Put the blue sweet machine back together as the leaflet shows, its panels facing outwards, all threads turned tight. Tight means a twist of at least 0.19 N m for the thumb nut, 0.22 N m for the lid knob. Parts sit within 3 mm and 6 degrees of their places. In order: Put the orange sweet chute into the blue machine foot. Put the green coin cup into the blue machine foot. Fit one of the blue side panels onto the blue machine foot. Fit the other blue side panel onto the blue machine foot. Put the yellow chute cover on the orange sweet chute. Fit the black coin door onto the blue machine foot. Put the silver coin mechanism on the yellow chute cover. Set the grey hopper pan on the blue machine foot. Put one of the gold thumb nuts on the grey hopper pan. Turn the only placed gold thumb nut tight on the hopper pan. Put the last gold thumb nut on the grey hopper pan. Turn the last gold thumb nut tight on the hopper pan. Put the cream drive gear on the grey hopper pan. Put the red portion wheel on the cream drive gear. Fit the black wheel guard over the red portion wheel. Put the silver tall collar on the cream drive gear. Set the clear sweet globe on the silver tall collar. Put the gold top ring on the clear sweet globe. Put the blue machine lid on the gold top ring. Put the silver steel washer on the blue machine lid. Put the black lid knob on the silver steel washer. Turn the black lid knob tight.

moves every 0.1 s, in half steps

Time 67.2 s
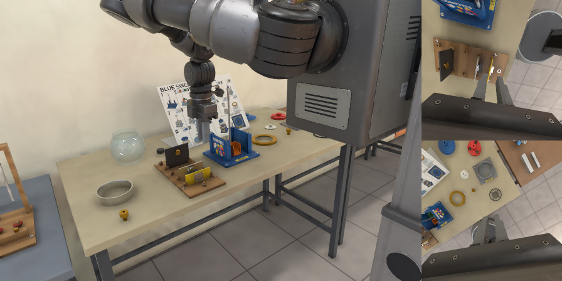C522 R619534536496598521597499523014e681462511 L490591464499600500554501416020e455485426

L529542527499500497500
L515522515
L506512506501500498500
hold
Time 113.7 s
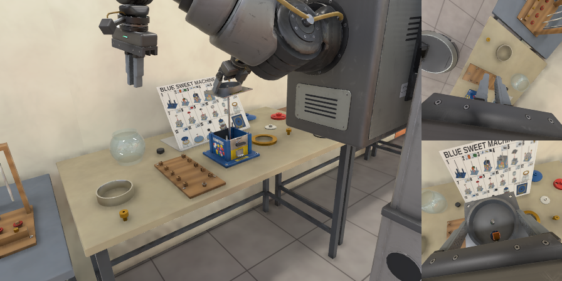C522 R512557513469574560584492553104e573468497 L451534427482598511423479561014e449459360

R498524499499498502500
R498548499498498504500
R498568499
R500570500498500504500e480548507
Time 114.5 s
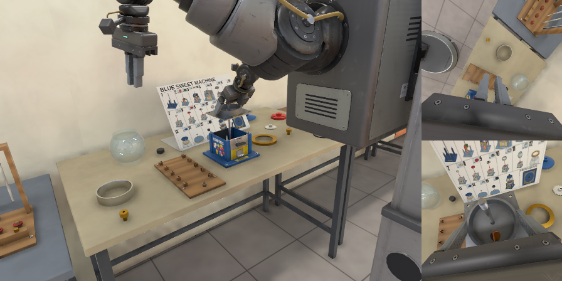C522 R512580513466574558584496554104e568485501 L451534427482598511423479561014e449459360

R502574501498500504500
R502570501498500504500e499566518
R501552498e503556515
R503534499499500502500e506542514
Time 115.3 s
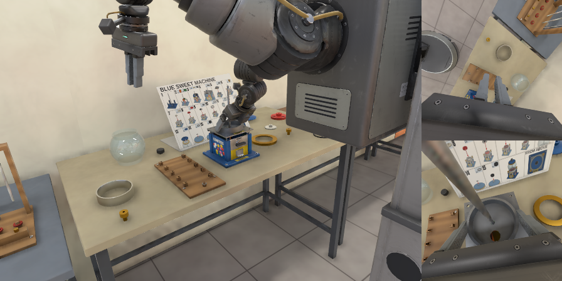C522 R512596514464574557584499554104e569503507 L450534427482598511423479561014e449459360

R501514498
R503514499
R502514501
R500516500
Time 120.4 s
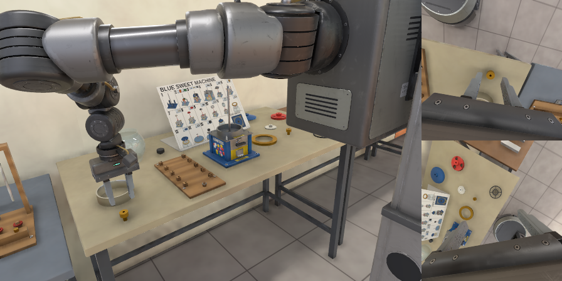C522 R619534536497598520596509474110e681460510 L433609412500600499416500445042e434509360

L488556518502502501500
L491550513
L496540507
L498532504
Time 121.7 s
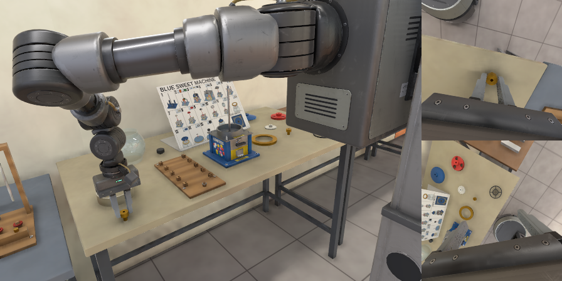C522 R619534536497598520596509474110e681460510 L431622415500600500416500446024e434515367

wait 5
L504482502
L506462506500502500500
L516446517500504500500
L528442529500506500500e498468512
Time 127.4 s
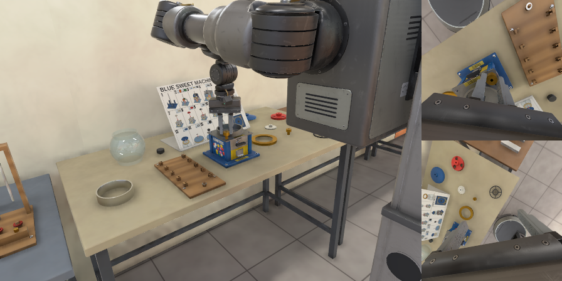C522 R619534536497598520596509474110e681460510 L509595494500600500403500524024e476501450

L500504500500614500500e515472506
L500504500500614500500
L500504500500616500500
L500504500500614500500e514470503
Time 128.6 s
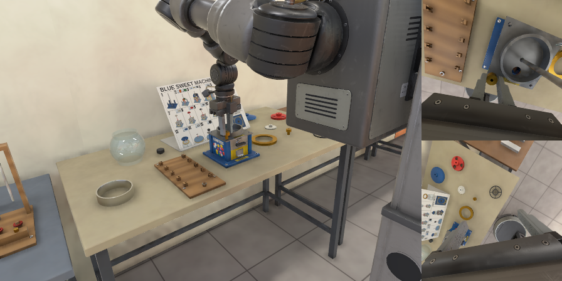C522 R619534536496598520596509474110e681460510 L509595494500600500584500554023e481489451

L500504500500614500500e496502498
L500504500500608500500e496502498
L500504500500572500500
hold
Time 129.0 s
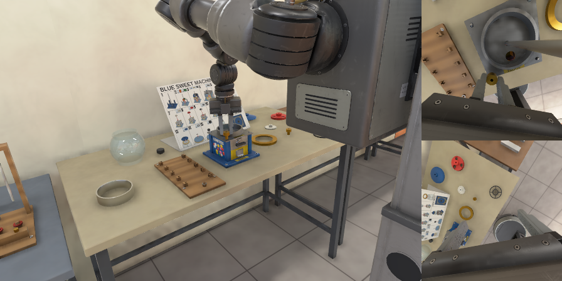C522 R619534536497598520596509474110e681461510 L509595493500600500600500497023e481489451

L500504500500506500500
hold
hold
L500504500500498500510
L500504500500498500506
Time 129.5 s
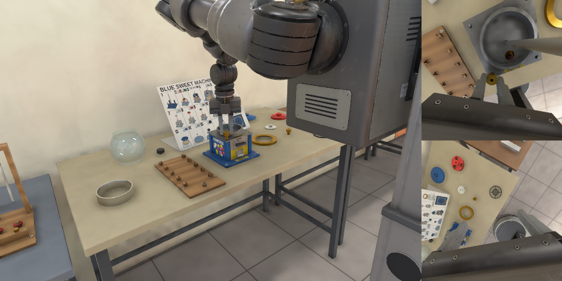C522 R619534536497598520596509474110e681461510 L509595493500600500600500496023e481489451

hold
hold
L500500500500476500500
L500500500500438500500
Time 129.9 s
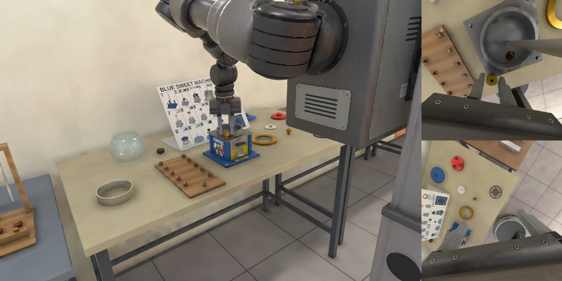C522 R619534536497598520596509474110e681461510 L509596494500600500600500501029e481490451

L500502500500404500500
L500504500500390500500
L500502500500390500500
L498502499500390500500e488520496
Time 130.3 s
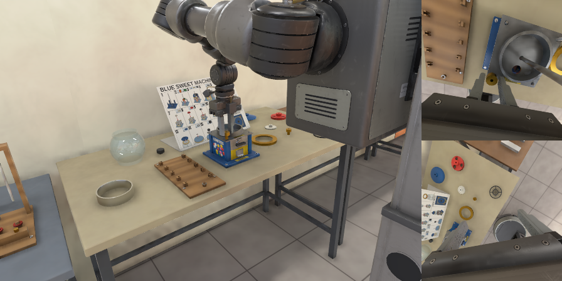C522 R619534536497598520596509474110e681461510 L509596494500600500577500564029e478495450

L500502500500390500500
L500502500500388500500
L500502500500388500500
L498502499500390500500
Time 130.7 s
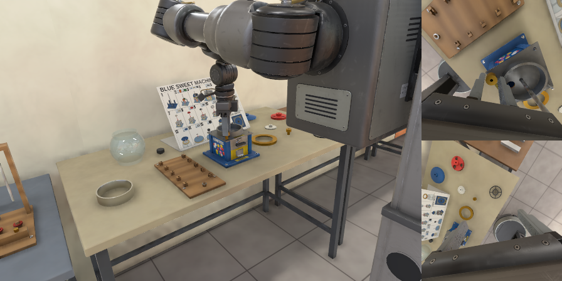C522 R619534536496598520596509474110e681461510 L509596494500600500513500599029e476500450

L500502500500390500500e494522499
L500502500500390500500e502500501
L500502500499390502500
L501502498500388500500e504498502
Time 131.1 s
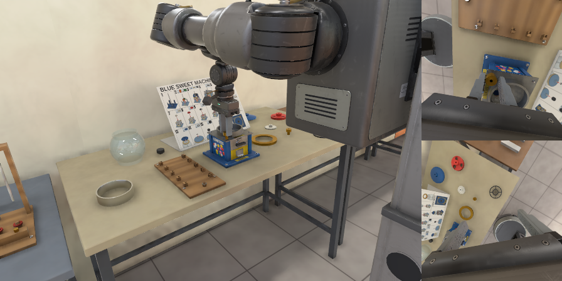C522 R619534536497598520596509474110e681461510 L509596494499600500441500581029e475502450

L501500498500390500500e500500500
L500502500500390500500e500496500
L500504500500388500500e504498502
L500500500500390500500
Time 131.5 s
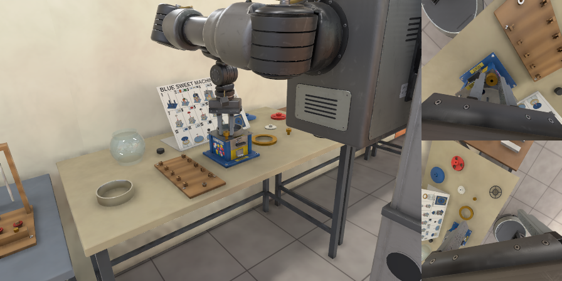C522 R619534536497598520596509474110e681461510 L509596494500600500402500519029e476502450

L500502500500412500500
L500502500500452500500
L500502500
hold
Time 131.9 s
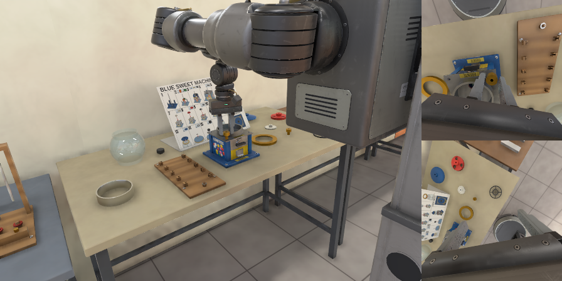C522 R619534536497598520596509474110e681460510 L509596494499600500402499479029e475504450

hold
L500502500500500500471
hold
hold
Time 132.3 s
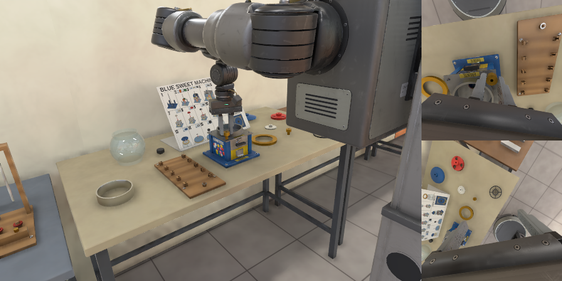C522 R619534536497598520596509474110e681460510 L509596494499600500402499479024e475504450

hold
L500502500500522500500
L500502500500562500500
L500502500500596500500e504474500
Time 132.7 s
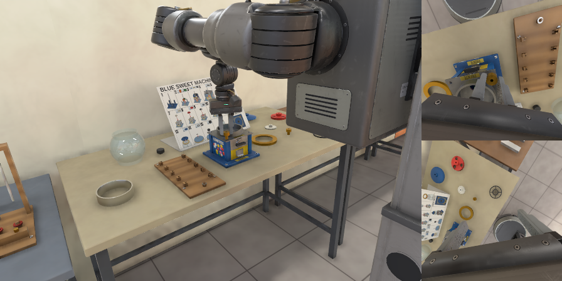C522 R619534536497598520596509474110e681460510 L509596494499600500400499496024e475503450

L500502500500608500500
L500502500500610500500
L500502500498612499500e508472502
L498502499498610499500
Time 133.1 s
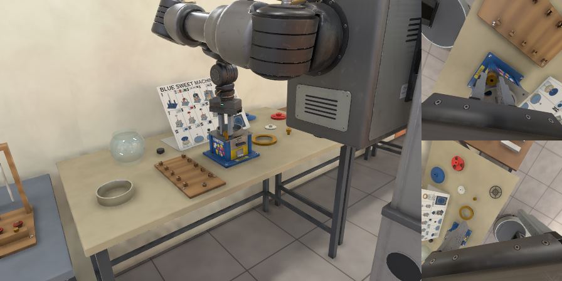C522 R619534536497598520596509474110e681461510 L509596494500600500424500565024e477498450

L498502499500610500500
L498502499500610500500
L498502499500612500500e518470505
L500502500500612500500
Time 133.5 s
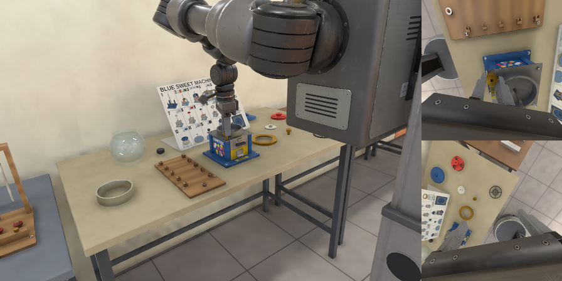C522 R619534536497598520596509474110e681460510 L509596494500600500489500599024e479493451

L500502500500610500500
L500502500499610502500e508490502
L500502500500612500500e500500500
L499502502500610500500e496502498
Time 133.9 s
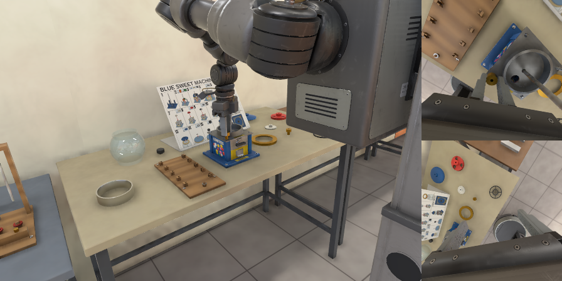C522 R619534536497598520596509474110e681461510 L509596494500600500560500580024e481490451

L499502502500610500500e500500500
L499502502500610500500e498500499
L499502502500612500500e498500499
L500502500500590500500e493502496
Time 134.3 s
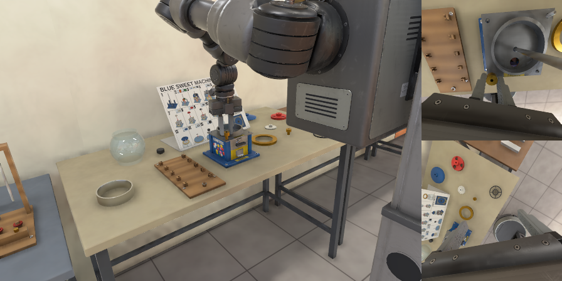C522 R619534536496598520596509474110e681460510 L509596493500600500598500518024e481490451

L500502500500550500500
hold
hold
hold
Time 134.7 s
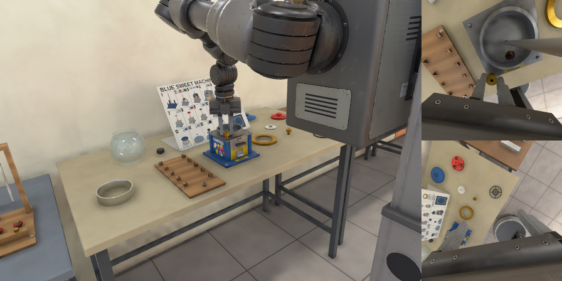C522 R619534536497598520596509474110e681460510 L509596493500600500600500496024e481491451

L500500500500500500510
L500500500500500500506
hold
L500502500
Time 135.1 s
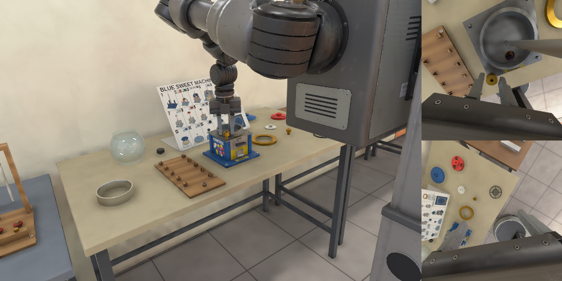C522 R619534536497598520596509474110e681460510 L509596494500600500600500496030e481490451

hold
hold
L500502500500476500500
L500502500500436500500
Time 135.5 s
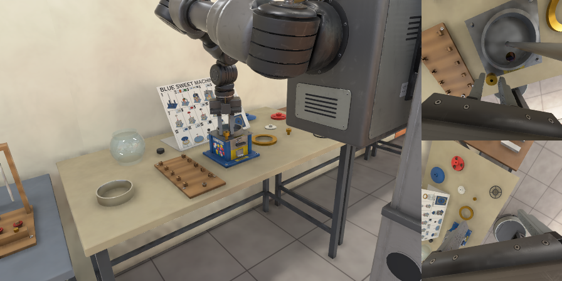C522 R619534536497598520596509474110e681460510 L509596494500600500600500506030e481491451

L500502500500404500500
L498502499500392500500
L498502499500390500500
L500502500502390501500
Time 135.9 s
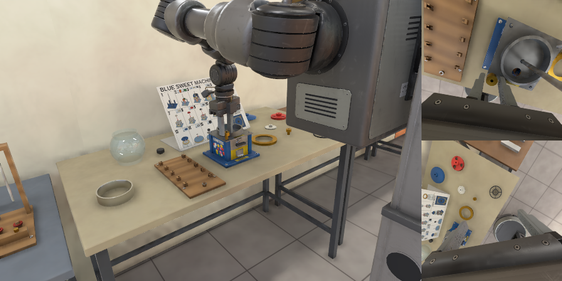C522 R619534536497598520596509474110e681460510 L509596494500600500571500571030e477496450

L501502498500390500500e492522498
L500502500500388500500
L500502500500388500500
L500502500500390500500
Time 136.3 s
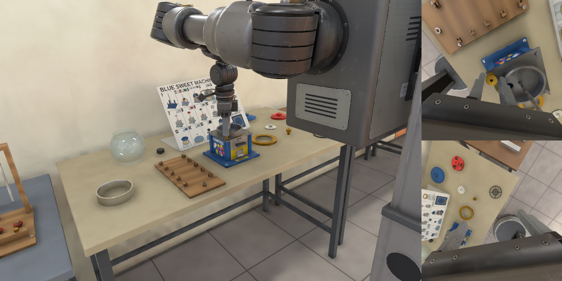C522 R619534536496598520596509474110e681461510 L509596494500600500503500600030e475501450

L500502500500390500500e500502500
L500502500500390500500
L501500498500390500500e505494503
L501502498500388500500e502498501
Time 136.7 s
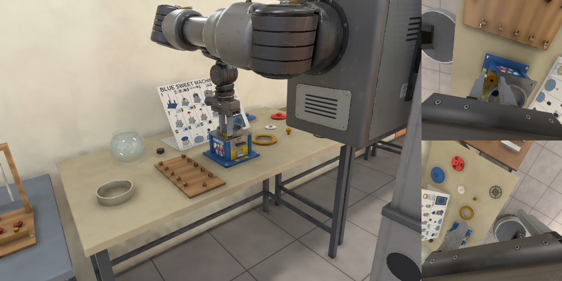C522 R619534536496598520596509474110e681461510 L509596494500600500434500575030e475503449

L500502500500390500500e504494502
L498504499498390499500e502500501
L500500500500390500500
L500502500500390500500
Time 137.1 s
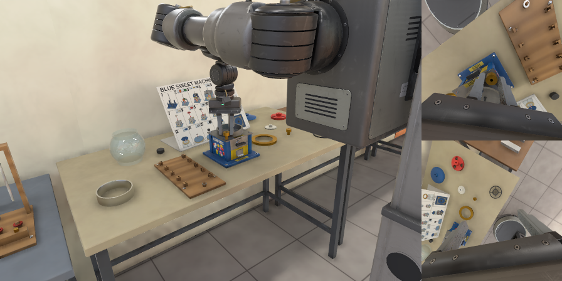C522 R619534536497598520596509474110e681460510 L509596494500600500400500510030e475502450

L501502498500412500500e496510498
L498502499500452500500
hold
hold
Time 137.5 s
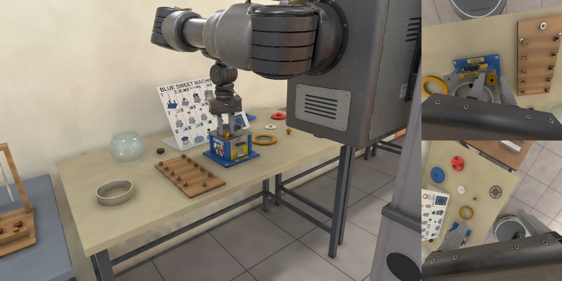C522 R619534536497598520596509474110e681461510 L509596494500600500402500479030e475504449

hold
L500502500500500500470
hold
hold
hold
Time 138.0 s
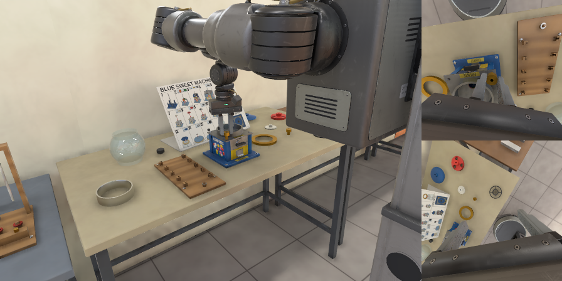C522 R619534536497598520596509474110e681461510 L509596494500600500402500479023e475504449

hold
hold
L501502498500522500500
L501502498500562500500
L501502498500596500500e508474502
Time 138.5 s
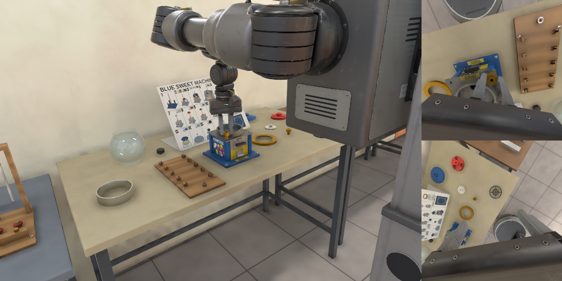C522 R619534536497598520596509474110e681461510 L509596494500600500400500496023e475503449

L500502500500608500500
L500502500500610500500
L500502500500612500500
L498502499500612500500e513472505
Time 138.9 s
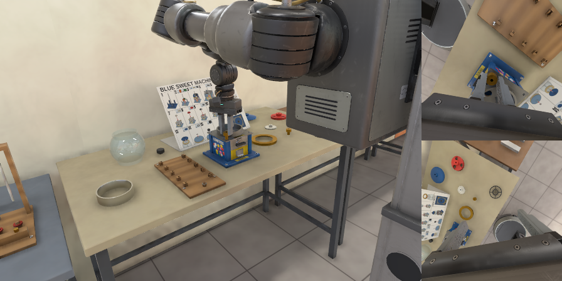C522 R619534536497598520596509474110e681461510 L509596494500600500424500565023e477498450

L498502499499612502500
L498502499499610502500
L498502499500610500500
L500502500500610500500e516472504
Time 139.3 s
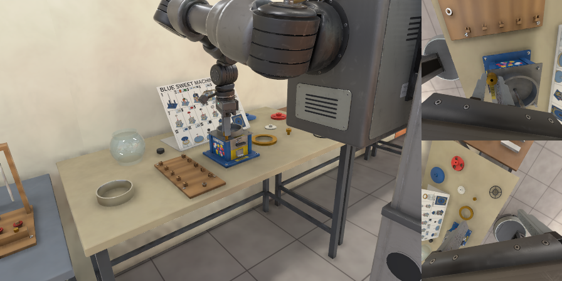C522 R619534536496598520596509474110e681461510 L509596494500600500489500599023e479493451

L500502500500610500500
L500502500500612500500e508488502
L500502500500610500500e500500500
L500502500500610500500e496502498
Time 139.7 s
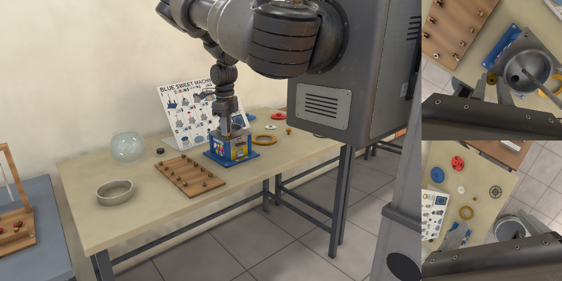C522 R619534536497598520596509474110e681460510 L509596494500600500560500580023e481490451

L500502500500610500500e500500500
L500502500500610500500e498500499
L500502500500612500500e498500499
L500502500500588500500e495502497
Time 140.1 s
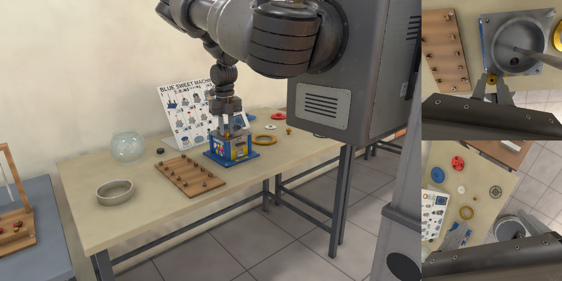C522 R619534536497598520596509474110e681460510 L509596493500600500598500517023e481490451

L500502500500548500500
hold
hold
hold
L500500500500500500510
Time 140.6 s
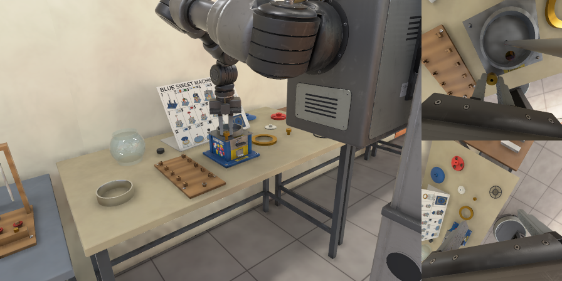C522 R619534536497598520596509474110e681460510 L509596493500600500600500496023e481490451

L500500500500500500507
hold
hold
L500502500500478500500
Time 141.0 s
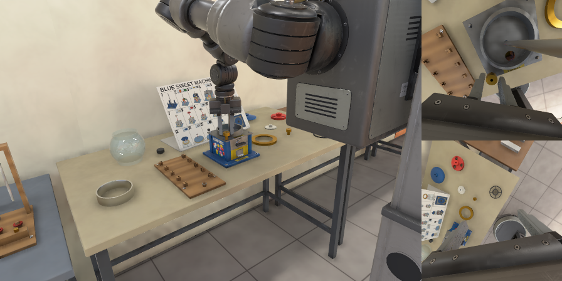C522 R619534536497598520596509474110e681460510 L509596494500600500600500497030e481490451

L500502500500438500500
L500504500500404500500
L498502499500390500500
L498502499500390500500
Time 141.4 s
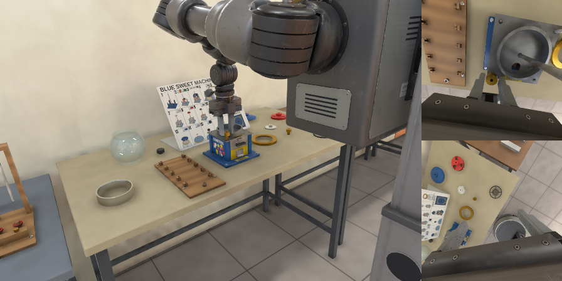C522 R619534536497598520596509474110e681460510 L509596494500600500583500556030e479494451

L500502500502388501500
L502502501500390500500e490520497
L500502500500388500500
L500502500500388500500
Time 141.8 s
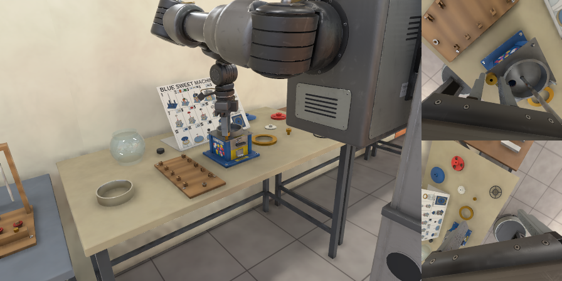C522 R619534536496598520596509474110e681460510 L509596494500600500521500598030e476499450

L499504497500390500500
L500502500500390500500e498506499
L500502500500390500500
L500500500500390500500e504496502
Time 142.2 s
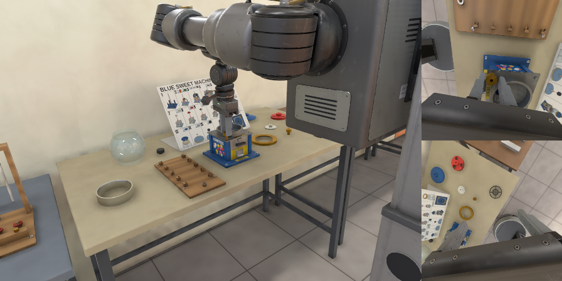C522 R619534536497598520596509474110e681461510 L509596494500600500449500586030e475502449

L501502498500388500500e500496500
L500500500500390500500
L500502500500390500500e502500501
L500502500500388500500
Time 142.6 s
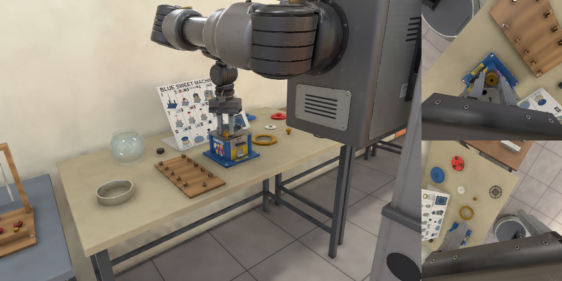C522 R619534536497598520596509474110e681461510 L509596494500600500404500528030e475503449

L500502500500390500500e498508499
L501502498498412499500
L498502499500452500500
L500502500500484500500
